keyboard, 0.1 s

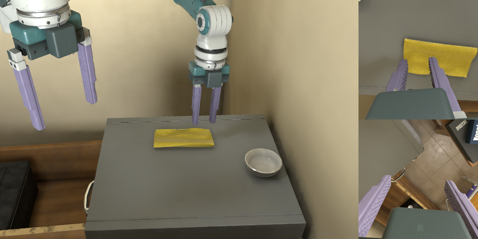R -170 306 452, 0 100 0, -68 0 -73, 80. L 55 500 691, -6 100 -8, -97 -7 -25, 30. Camera 570, 0 59 81, 100 0 0

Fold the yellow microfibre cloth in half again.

L> i1 e3 l1
